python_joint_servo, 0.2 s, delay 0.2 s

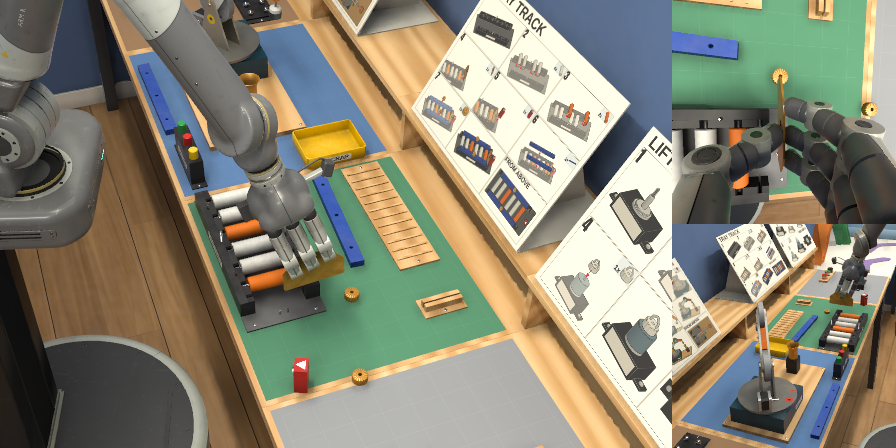R joints 10 14 -6 132 9 16 41, 521 -123 119, 34 -7 -94, 26 -95 16, 0, tips 0 -12 175, 30 7 178, 0 8 178, -30 9 178. Torso joints 732. Base. Camera 489 -1245 1238, 5 73 -68, 100 -6 1
arm.servo_j([0.178, 0.243, -0.107, 2.311, 0.160, 0.281, 0.715])
arm.gripper.move(0.000)
arm.move_thumb(0.000, -0.012, 0.175)
arm.move_index(0.030, 0.007, 0.178)
arm.move_middle(0.000, 0.008, 0.178)
arm.move_ring(-0.030, 0.009, 0.178)
torso.move(0.732)
base.move(0.000, 0.000, 0.000)

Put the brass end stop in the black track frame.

arm.servo_j([0.257, 0.171, -0.078, 2.424, 0.209, 0.319, 0.602])
arm.move_thumb(0.000, 0.005, 0.166)
arm.move_index(0.030, -0.002, 0.174)
arm.move_middle(0.000, -0.001, 0.174)
arm.move_ring(-0.030, 0.000, 0.174)
